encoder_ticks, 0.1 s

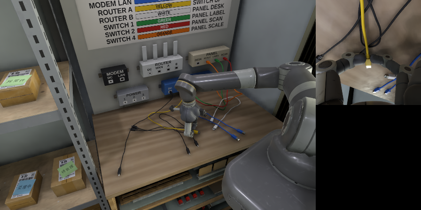R joints 65 99 78 114 -140 111 74, 509 -90 14, -9 -13 -99, 50 -86 7, 7, tips 0 -17 157, 30 125 157, 0 14 160, -30 126 155. Torso joints 880. Base. Camera 2 438 711, 68 -44 -59, -56 -82 -4
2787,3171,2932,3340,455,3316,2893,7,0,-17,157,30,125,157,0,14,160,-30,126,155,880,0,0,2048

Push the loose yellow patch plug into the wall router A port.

2787,3176,2926,3338,450,3308,2897,0,0,2,145,30,127,156,0,-17,137,-30,126,155,880,0,0,2048
